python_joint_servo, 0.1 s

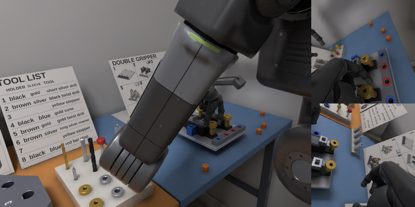R joints 50 27 -41 73 75 -78 -49, 536 -136 152, 0 0 -100, 25 97 0, 21, tips 15 22 124, 15 73 125, 6 44 74, -10 40 66, -22 39 60. L joints 22 24 -52 119 31 -73 4, 326 -8 96, 1 -1 -100, -53 85 -1, 5, tips -2 -32 124, 32 -61 125, 7 -45 70, -10 -42 62, -21 -40 56. Torso joints 396. Base. Camera -187 456 425, 84 -42 -36, -46 -88 -4
right.servo_j([0.873, 0.465, -0.709, 1.282, 1.308, -1.359, -0.860])
right.gripper.move(0.021)
right.move_thumb(0.015, 0.022, 0.124)
right.move_index(0.015, 0.073, 0.125)
right.move_middle(0.006, 0.044, 0.074)
right.move_ring(-0.010, 0.040, 0.066)
right.move_little(-0.022, 0.039, 0.060)
left.servo_j([0.383, 0.414, -0.908, 2.083, 0.541, -1.282, 0.069])
left.gripper.move(0.005)
left.move_thumb(-0.002, -0.032, 0.124)
left.move_index(0.032, -0.061, 0.125)
left.move_middle(0.007, -0.045, 0.070)
left.move_ring(-0.010, -0.042, 0.062)
left.move_little(-0.021, -0.040, 0.056)
torso.move(0.396)
base.move(0.000, 0.000, 0.000)

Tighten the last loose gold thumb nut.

right.servo_j([0.873, 0.466, -0.709, 1.283, 1.308, -1.359, -0.859])
right.move_index(0.015, 0.072, 0.125)
right.move_little(-0.021, 0.039, 0.060)
left.servo_j([0.382, 0.414, -0.908, 2.084, 0.542, -1.281, 0.069])
left.gripper.move(0.015)
left.move_thumb(0.006, -0.025, 0.124)
left.move_index(0.024, -0.069, 0.125)
left.move_middle(0.007, -0.045, 0.069)
